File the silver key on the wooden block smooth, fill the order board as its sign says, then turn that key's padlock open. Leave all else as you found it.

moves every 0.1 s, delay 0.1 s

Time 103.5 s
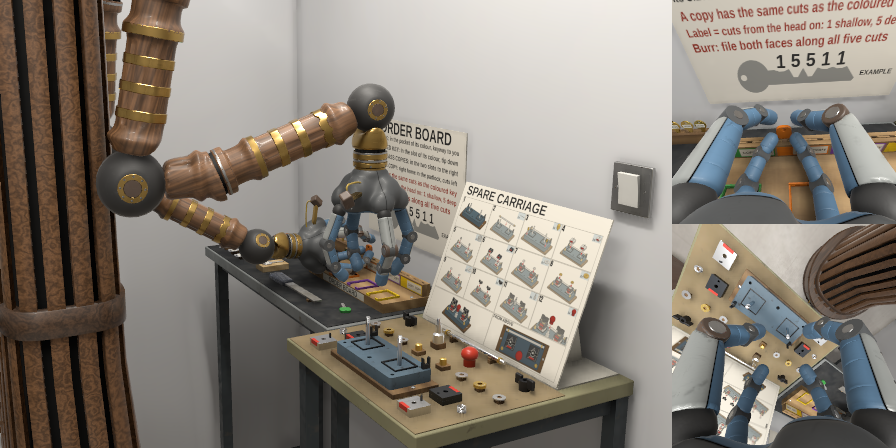C513 R514603609500600500462500592078t500451679i549500679m500548679r452500679e418560582 L517628748588510546541434437034t500527678i527500679m500473679r473500679e371562701

hold
L496498498
L493495497
L489488495
L487482493500499500500
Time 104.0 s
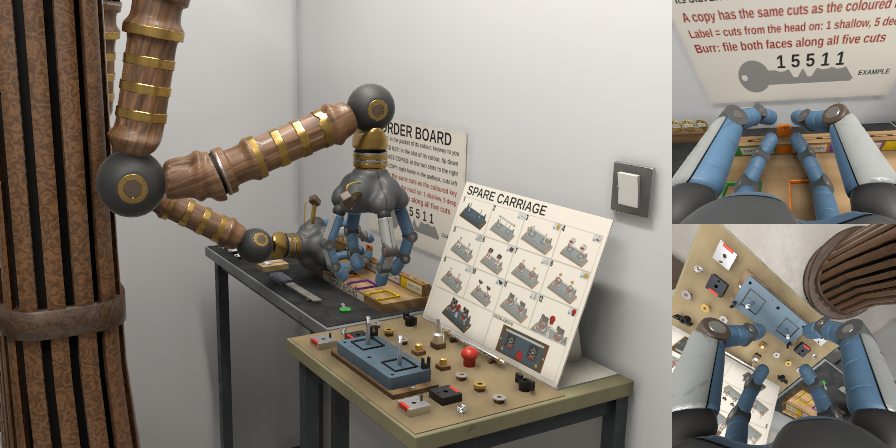C513 R515603609500600500462500592078t500451679i549500679m500548679r452500679e418560582 L516628748588511546541434437034t500527679i527500679m500473679r473500679e369562701

L487480491497497500500
L490482490494494499500t500502500i502500500m500498500r498500500
L495488489492491497500
L498495489490488496500
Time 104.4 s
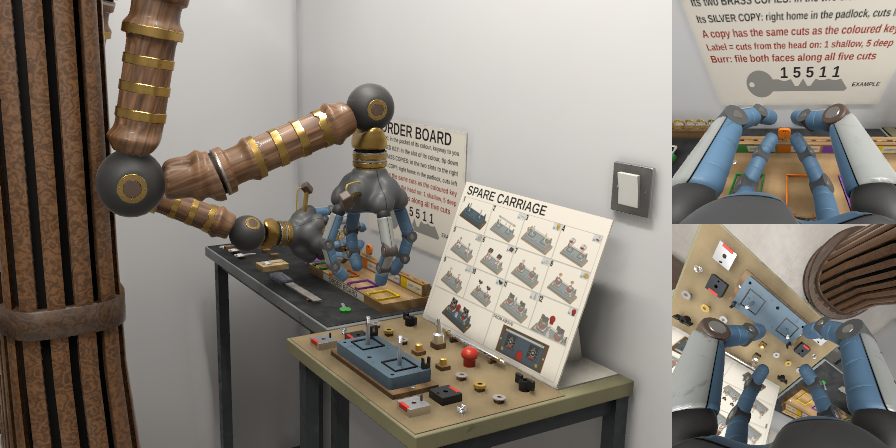C513 R514603609500600500462500592078t500451679i549500679m500548679r452500679e418560582 L510620744585513551544429445036t500528679i528500679m500472679r473500679e360560695

L500499490489486496500
L499501490489486495500
L499501490490486494500
L500501491490486495500
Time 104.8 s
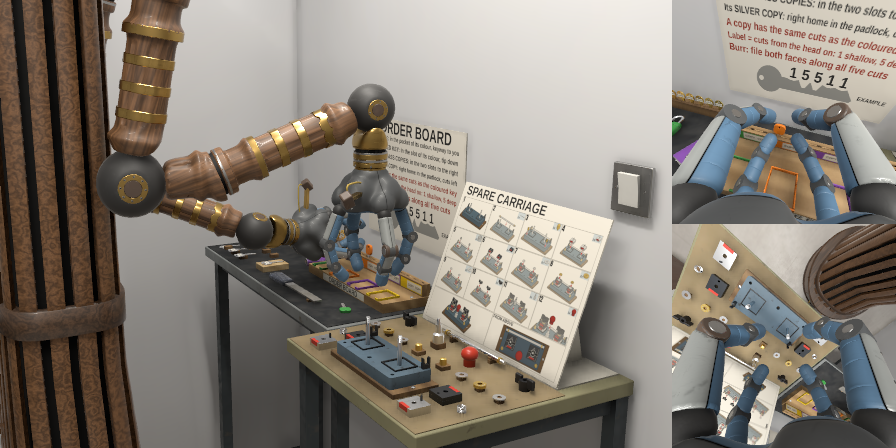C513 R515603609500600500462500592078t500451679i549500679m500548679r452500679e418560582 L510620740576517563548420464038t500529679i529500679m500471679r471500679e364561692

L500501491489486496500
L499500490488486496500
L499500490488486495500
L500500491489486495500
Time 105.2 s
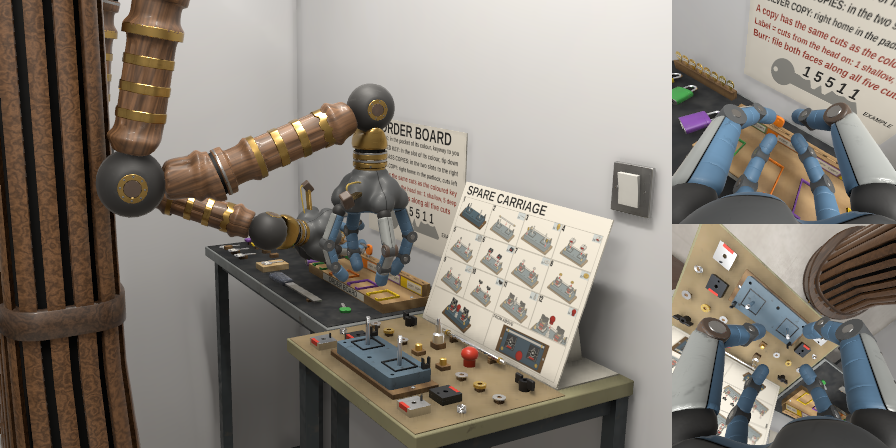C513 R514603609500600500462500592078t500451679i549500679m500548679r452500679e418560582 L509620736561524575546412491038t500529679i529500679m500471679r471500679e372562690

L501500491489486495500
L500500491489486495500
L500501491489486495500
L500500492488486496500
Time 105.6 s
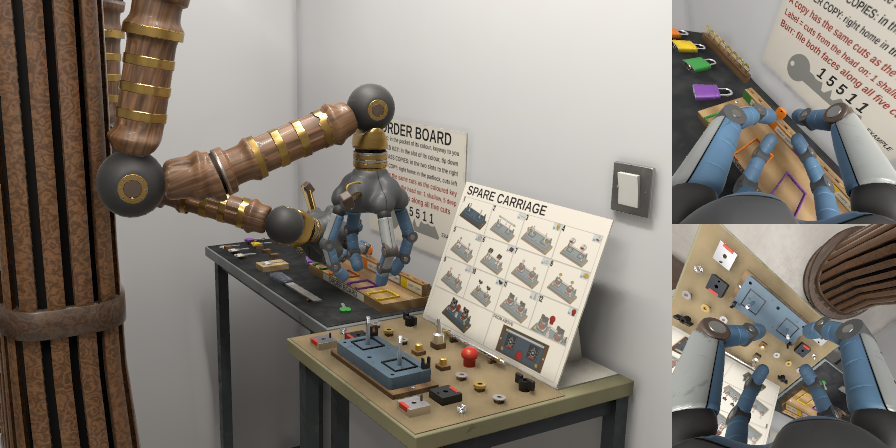C513 R515603609500600500462500592078t500451679i549500679m500548679r452500679e418560582 L509621732547533582538409515038t500529679i529500679m500471679r471500679e380563690

L500500492488486496500
L500500492489486496500
L500500491489486496500
L499500492489486495500
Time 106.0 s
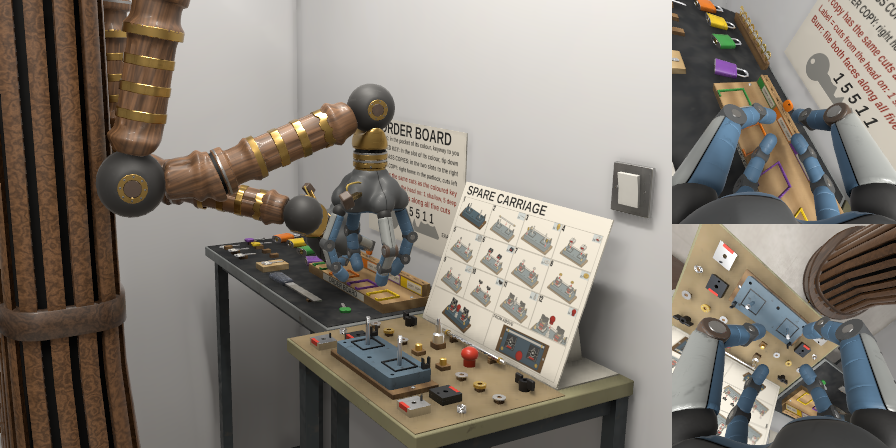C513 R515603609500600500462500592078t500451679i549500679m500548679r452500679e418560582 L509622729533544583527411537038t500529679i529500679m500471679r471500679e389563691

L500500492488486495500
R499499500 L500500492488486495500
L500499493488486495500
L499500493488486496500
